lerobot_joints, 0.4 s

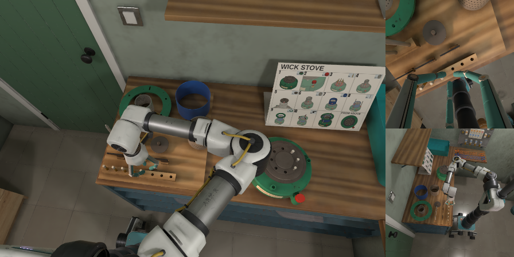R joints 83 38 -96 118 -100 84 48, 367 -68 969, 0 -1 -100, -84 -55 0, 22, tips 0 -17 199, 15 9 200, -15 9 200. Torso joints 461. Base. Camera 109 -331 1893, 44 10 -89, 14 -99 -4
{"j1.pos": 82.9, "j2.pos": 38.3, "j3.pos": -95.8, "j4.pos": 118.1, "j5.pos": -100.3, "j6.pos": 84.3, "j7.pos": 47.5, "grip.pos": 13, "thumb_x.pos": 0.0, "thumb_y.pos": -17.3, "thumb_z.pos": 199.3, "index_x.pos": 15.4, "index_y.pos": 8.7, "index_z.pos": 199.9, "middle_x.pos": -14.8, "middle_y.pos": 8.6, "middle_z.pos": 199.9, "t1.pos": 461.3, "forward.pos": 0.0, "left.pos": 0.0, "turn_left.pos": 0.0}

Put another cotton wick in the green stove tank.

{"j1.pos": 81.3, "j2.pos": 33.9, "j3.pos": -96.0, "j4.pos": 116.9, "j5.pos": -101.9, "j6.pos": 83.9, "j7.pos": 51.0, "grip.pos": 13, "thumb_x.pos": 0.0, "thumb_y.pos": -16.8, "thumb_z.pos": 199.2, "index_x.pos": 15.0, "index_y.pos": 8.4, "index_z.pos": 200.1, "middle_x.pos": -14.9, "middle_y.pos": 8.6, "middle_z.pos": 199.8, "t1.pos": 461.3, "forward.pos": 0.0, "left.pos": -0.1, "turn_left.pos": 0.0}
